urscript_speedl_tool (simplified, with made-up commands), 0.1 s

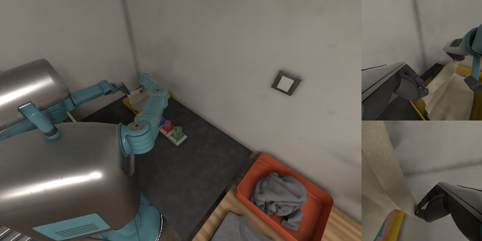R -205 785 1055, 40 79 46, -53 -21 82, 0, tips 15 39 124, 17 53 125, 6 44 67. L -355 768 903, 48 86 20, 34 3 -94, 0, tips 15 -39 123, 16 -54 124, 7 -45 63. Base. Camera 903, 1 76 65, 100 -1 0

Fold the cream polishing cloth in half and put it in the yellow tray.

right: speedl(in_tool([0.043, 0.024, 0.025, 0.01, -0.12, 0.16]), a=5)
right: rq_move(255)
right: set_thumb([0.000, 0.000, 0.000])
right: set_index([0.000, 0.000, 0.000])
right: set_middle([0.000, 0.000, 0.000])
left: speedl(in_tool([-0.042, -0.025, 0.023, 0.00, 0.00, 0.00]), a=5)
left: rq_move(255)
left: set_thumb([0.000, 0.000, 0.000])
left: set_index([0.000, 0.000, 0.000])
left: set_middle([0.000, 0.000, 0.000])
set_base([0.000, 0.000, 0.00])
